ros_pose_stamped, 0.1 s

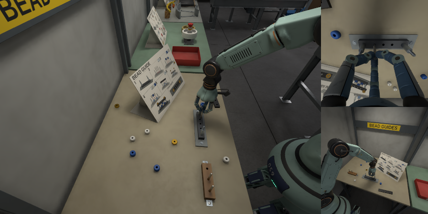R 374 -263 108, 0 0 -100, 55 84 0, 3, tips 0 -8 146, 9 6 146, -9 5 146. Base. Camera 568 314 703, 3 -70 -71, -100 -4 -1
pose: {position: {x: 0.3739, y: -0.2633, z: 0.1083}, orientation: {x: 0.285, y: 0.959, z: 0.000, w: 0.001}}
gripper: {position: 0.0029}
thumb: {thumb_x: 0.0000, thumb_y: -0.0075, thumb_z: 0.1460}
index: {index_x: 0.0093, index_y: 0.0056, index_z: 0.1461}
middle: {middle_x: -0.0087, middle_y: 0.0049, middle_z: 0.1462}
base: {forward: 0.0000, left: 0.0000, turn_left: 0.000}

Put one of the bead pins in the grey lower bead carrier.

pose: {position: {x: 0.3753, y: -0.2634, z: 0.1035}, orientation: {x: 0.285, y: 0.959, z: 0.000, w: 0.002}}
gripper: {position: 0.0000}
thumb: {thumb_x: 0.0000, thumb_y: -0.0002, thumb_z: 0.1426}
index: {index_x: -0.0006, index_y: -0.0006, index_z: 0.1404}
middle: {middle_x: 0.0016, middle_y: -0.0007, middle_z: 0.1399}
